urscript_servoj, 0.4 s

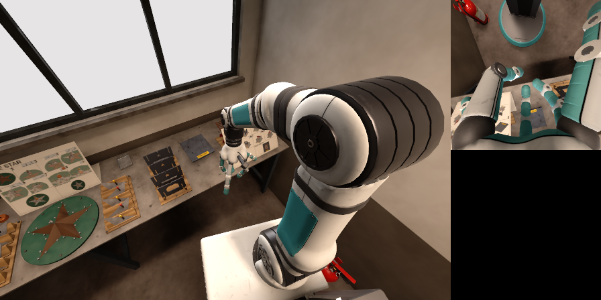R joints -6 2 128 2 64 -38, 383 43 384, -25 1 -97, 72 67 -18, 26, tips 0 -21 146, 113 -36 129, 12 17 147, -12 17 147, -113 -36 129. Torso joints 861. Base. Camera 17 169 984, 63 -15 -76, -23 -97 0
servoj([-0.0984, 0.0403, 2.2328, 0.0426, 1.1183, -0.6620])
rq_move(213)
set_thumb([0.000, -0.021, 0.146])
set_index([0.113, -0.036, 0.129])
set_middle([0.012, 0.017, 0.147])
set_ring([-0.012, 0.017, 0.147])
set_little([-0.113, -0.036, 0.129])
set_torso([0.861])
set_base([0.000, 0.000, 0.0000])

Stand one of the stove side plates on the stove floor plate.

servoj([-0.1017, -0.0399, 2.2555, 0.2017, 1.0841, -0.4742])
set_thumb([0.000, -0.022, 0.146])
set_index([0.113, -0.037, 0.128])
set_middle([0.012, 0.017, 0.146])
set_ring([-0.012, 0.017, 0.146])
set_little([-0.113, -0.037, 0.128])
